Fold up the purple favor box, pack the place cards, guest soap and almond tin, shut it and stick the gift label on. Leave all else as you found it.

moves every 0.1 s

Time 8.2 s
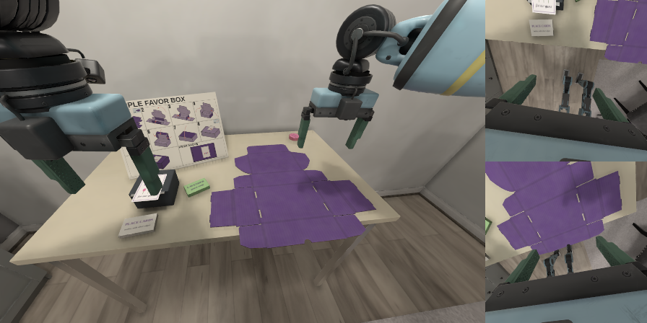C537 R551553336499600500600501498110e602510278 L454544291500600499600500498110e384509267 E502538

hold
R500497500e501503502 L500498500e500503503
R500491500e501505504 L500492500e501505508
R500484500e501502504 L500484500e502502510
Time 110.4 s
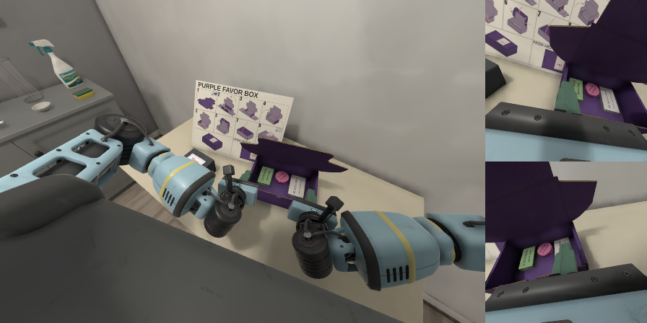C549 R556614315534537586592504461000e608561264 L506614335530537588595496469000e428564323 E520550

R502510503510497494500e495515499 L499510504512502498500e503511497
R501507501506499496500e498512497 L499506502507501499500
Re499504499 L500501500
R500501500500500500500
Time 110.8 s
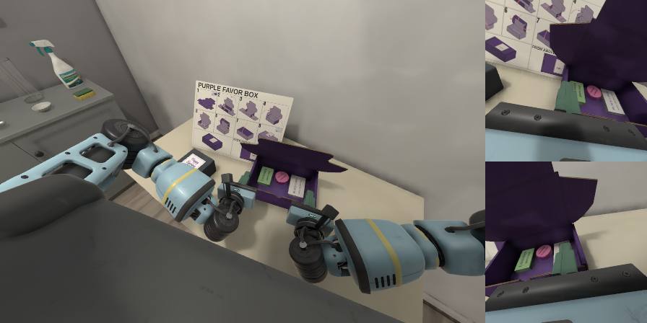C549 R556617316535529589593502463000e606565264 L505616336532529590594497467000e429567322 E520550

hold
R502499499499498499510 L499499500500502501510
R508495494494491493508e522493485 L494494498501509509508
R515489489490483487506e538485471 L488488496501517517511e470472502
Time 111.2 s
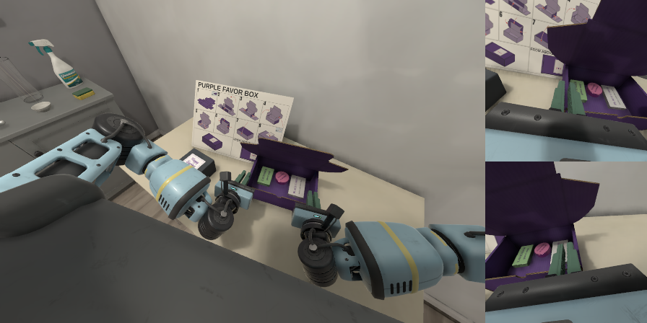C549 R558616315530531590595497469006e610564261 L504615335536531588592503462008e426564322 E520550

R518487487488479484500e543476464 L486484496501520520500e455472496
R517486488488478483506e541473459 L485483497501521520510e452472492
R516486490488478484500e536472457 L487484499501521520500e455470489
R516485492488479484505e530469457 L489484501501521521506e460471487
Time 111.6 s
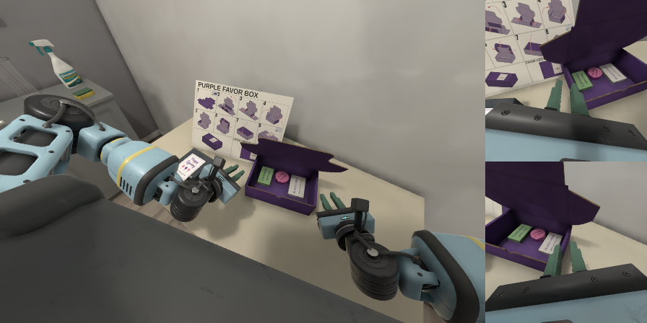C549 R566609309507545589594468508022e628553244 L498607334551545573567532433022e407551320 E520550

R516483494487479484500e524469459 L491482505501521521500e464470484
R514483497487479484505e518468464 L491482507501521520505e471467485
R513481500488478484500e511466471 L492481509501521520500e479468486
R513480502488478483506e507467477 L493482510501521521506e484470488
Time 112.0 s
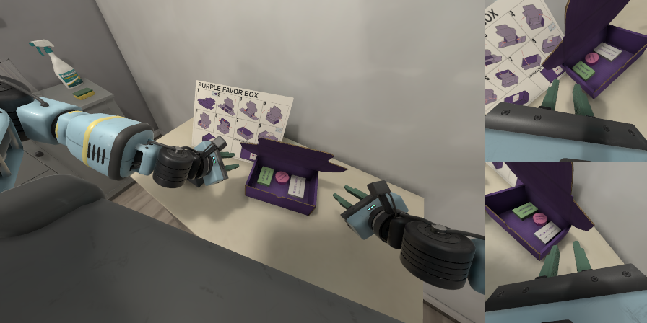C549 R572602308494559580579453540027e636538228 L494600337556559558535546419028e393538313 E520550

R512479503488478483500e501461486 L493482510501521521500e493471491
R511479504487478484505e494453495 L494482509501521521505e499466495
R511481505487479484500e487448503 L495484509501520521500e502480499
R509483508488481485500e481449510 L498487511501519520500e517461501
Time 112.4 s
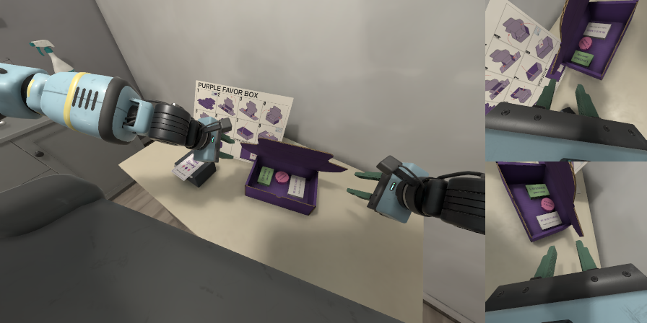C549 R578592310486577562544448574038e634519225 L492591341549577540488551415039e392526311 E520550

R504492522491486488500e481472523 L511496518500514514500e529470511
R499499536495492493500e486498532 L525499526501508508500e531497518
R497504528497496497500e493508524 L520505518e522510514
R498501511499499499503 L508502508500501501500e508503505
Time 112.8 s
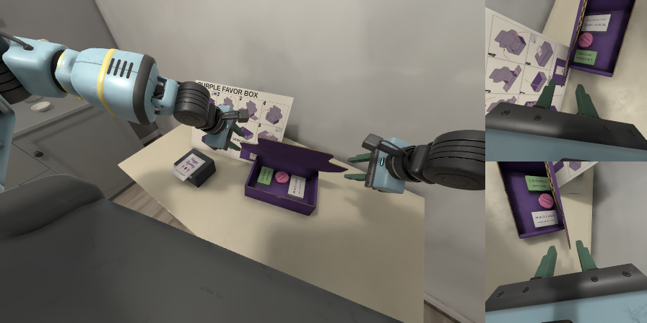C549 R577591321487583554530451582038e627513234 L499591349545582535473550417039e403520315 E520550

R499499499501500500500 Le501502501
hold
R500500500
hold
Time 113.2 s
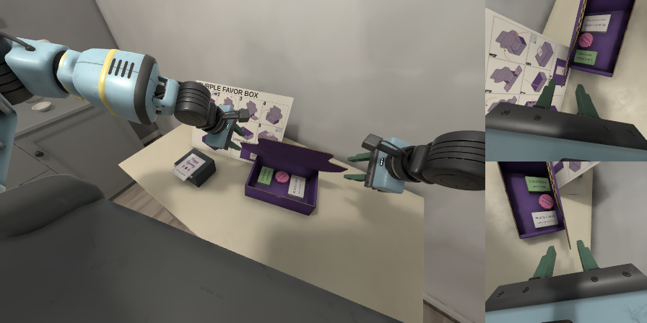C549 R577591321487582555530450581041e628514235 L499591349545582535473550418039e403520316 E520550

hold
hold
hold
hold
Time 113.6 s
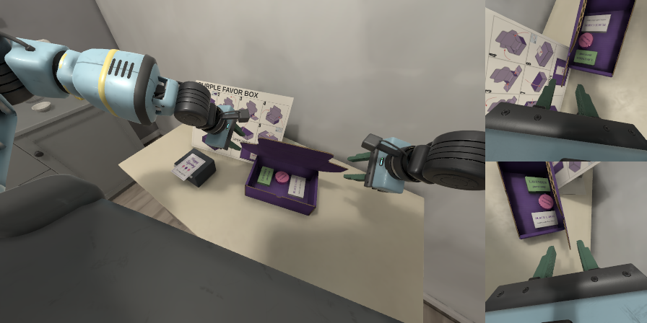C549 R577591321487582555530450581041e628514235 L499591349545582535473550418039e403520316 E520550

R500509505500500500489e501509505 L504508504500500500491
R500517510500501500473e502522511 L508517508500500500475
R499522514e502526514 L511522510
R498521514e500523513 L512521509500500499500e508506506
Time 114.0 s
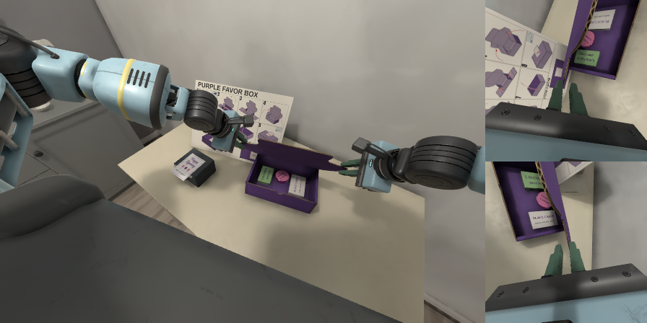C549 R577598325487582555531450581014e628521239 L502597353545582535474550418014e407523318 E520550

R498513509e499515508 L508513505e511506506
R499505504e499506504 L504505502
Re500501501
R499500501500500500486 L501500500500500500486
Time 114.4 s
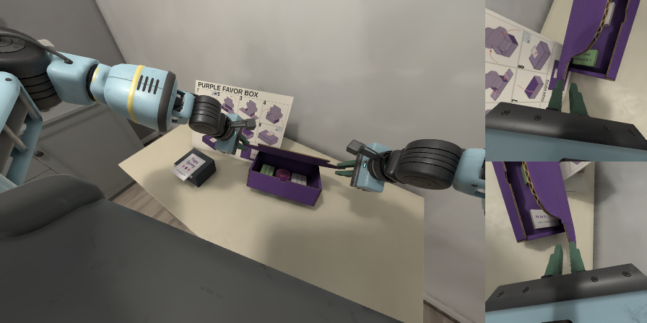C549 R577601327487582556531450581014e628525241 L504600354545582536474550418014e410525320 E520550

hold
hold
hold
hold
hold
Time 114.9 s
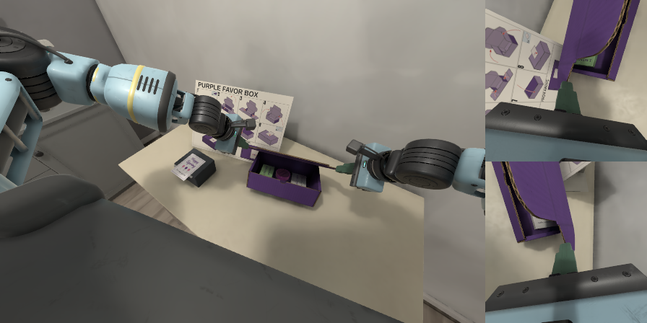C549 R577600327487582556531450581000e628524241 L504600354545582536474550417000e410525320 E520550

R500499500 L499499500
R500497498 L498497499
R501495497 L497495499
R501495496500500500500 L497495499
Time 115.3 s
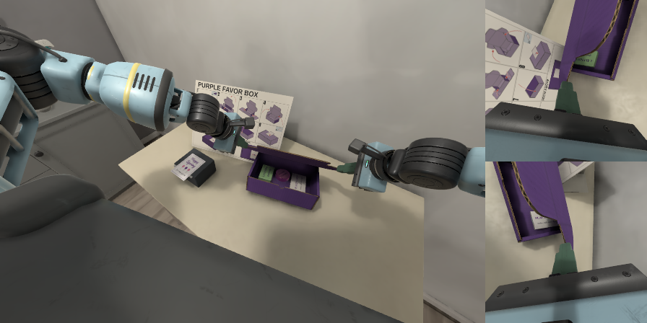C549 R576599326487582555531450581000e629524240 L503598353546582535474550417000e409524319 E520550

R502495497 L497495499
R502495497 L497496498
R501495497 L497495498
R501495497500500500512 L496495498500500501512
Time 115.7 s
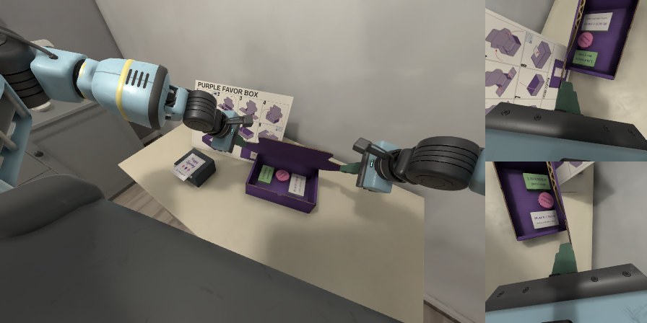C549 R577597324487582555531450581000e629523238 L502596352545582535474550417000e407523318 E520550

R501493496 L496493498
R501492494500500500529 L496492497500500500533
R501492494 L496491496
R501493495 L496493496
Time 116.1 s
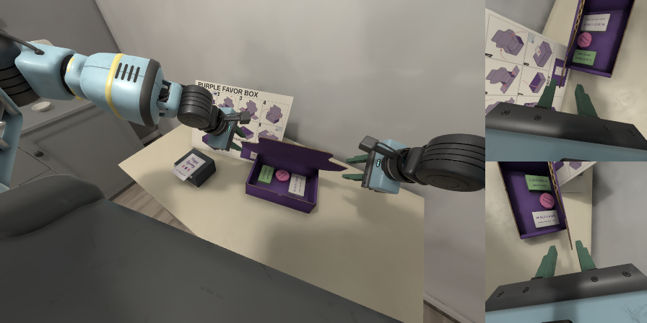C549 R577593322487582556531450581037e630521235 L500593350545582535474550417036e404522317 E520550

L497496499
L499499500
R500500500
hold
R500501501500500500497 L501501501500500500497
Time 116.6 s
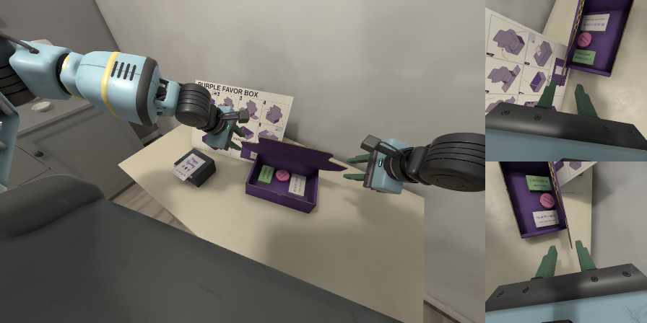C549 R578592321487582555531450581036e631521234 L499592350545582535474550417036e404521316 E520550

R500507506501501500500 L505507505501499499497
R500514512502502500496 L509514510502498498500
R499519516502502501500 L511520512
R497520516 L512520511
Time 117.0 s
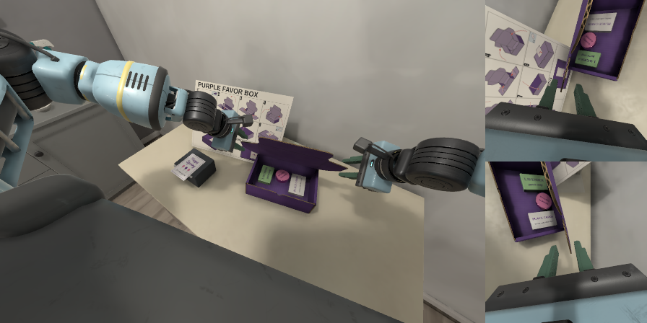C549 R577598326488581558533449579032e630524239 L502597354546581537476552418033e408525319 E520550

R498513509 L508512506
L503504501
R500500499
R500500499500500499490 L499500500500500500489
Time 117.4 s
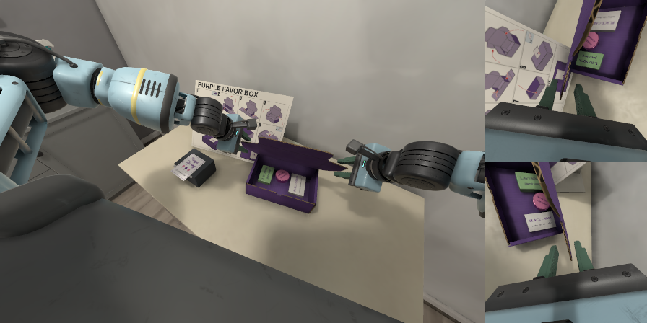C549 R577601328488581558533448579032e629527241 L505600355546581538476552418033e410527320 E520550

hold
R500500501500500500500
hold
hold
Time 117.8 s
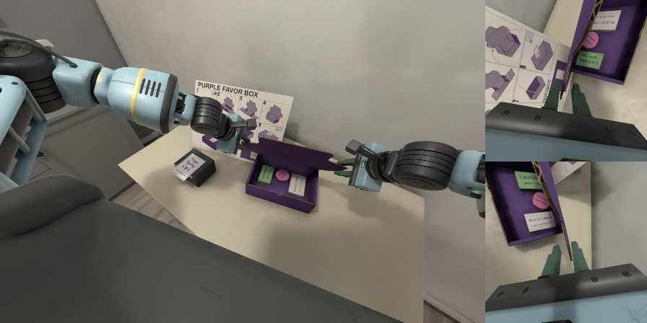C549 R577601328488581558533448579022e629526241 L504601355546581537476552418022e410527320 E520550

R500500500500500500478 L500500500500500500478
L500500500
hold
hold
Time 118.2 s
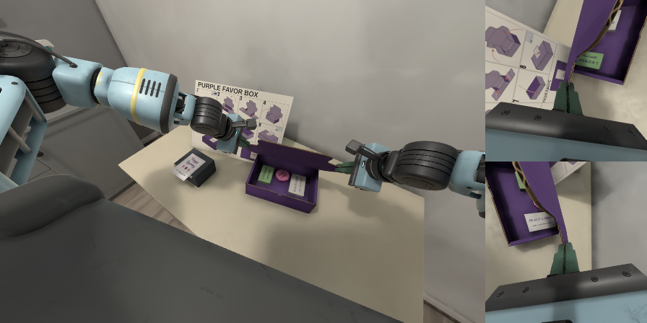C549 R577601328488581558533448579002e629526241 L504600355546581538476552418002e410527320 E520550

hold
hold
R500499499496504504500e497494502 L500498499495497500500e502494500
R499497498492508508500 L500497498489492499500
R499496498490514510500 L500496497485486498500
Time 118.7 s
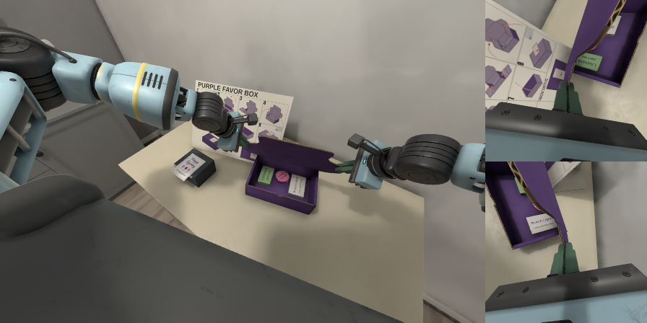C549 R577600328486584552544458580002e628525242 L504600355544584532483543411002e411525320 E520550

R498497498489518512500 L500497497483481498500
R497498498491519510500 L501497496486481498500e506495501
R497499498494517508500 L501498497490483498500
R497499498495516506500 L501499497492484498500
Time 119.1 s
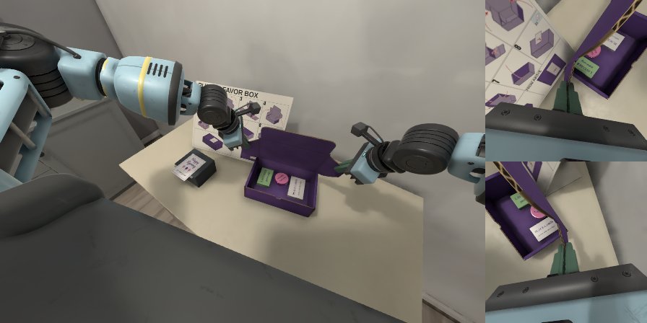C549 R576600327486588545569475568002e627525244 L505599354539588527510525404002e413524321 E520550

R497499499495516506500 L501500497492485498500
R497499499496516505500 L502499497493484499500
R497499500496517505500 L503499497494483499500
R496500500497517505500e494496507 L503499497494483499500e509495502
